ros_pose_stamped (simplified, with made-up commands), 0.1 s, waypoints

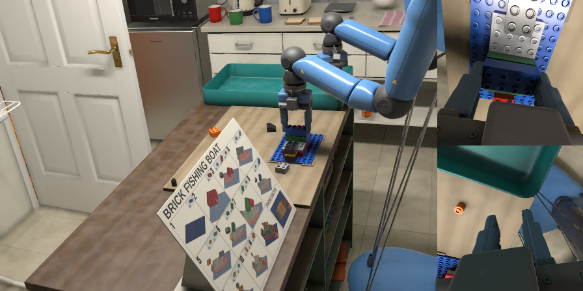R 280 -297 972, 0 0 -100, -96 -27 0, 30. L 410 -31 948, 0 1 -100, 97 -25 0, 63. Base. Camera 405 1399 1657, 16 -87 -46, -99 -12 -11
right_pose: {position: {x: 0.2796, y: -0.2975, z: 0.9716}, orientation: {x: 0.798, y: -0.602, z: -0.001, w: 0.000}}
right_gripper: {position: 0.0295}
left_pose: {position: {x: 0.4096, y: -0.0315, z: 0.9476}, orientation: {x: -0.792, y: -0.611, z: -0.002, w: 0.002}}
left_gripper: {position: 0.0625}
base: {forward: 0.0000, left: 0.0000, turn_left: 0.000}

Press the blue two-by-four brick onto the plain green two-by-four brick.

right_pose: {position: {x: 0.2795, y: -0.2977, z: 0.9715}, orientation: {x: 0.795, y: -0.607, z: 0.002, w: 0.000}}
left_pose: {position: {x: 0.4096, y: -0.0316, z: 0.9328}, orientation: {x: -0.792, y: -0.610, z: -0.003, w: 0.002}}
left_gripper: {position: 0.0531}
base: {forward: 0.0001, left: 0.0000, turn_left: 0.000}
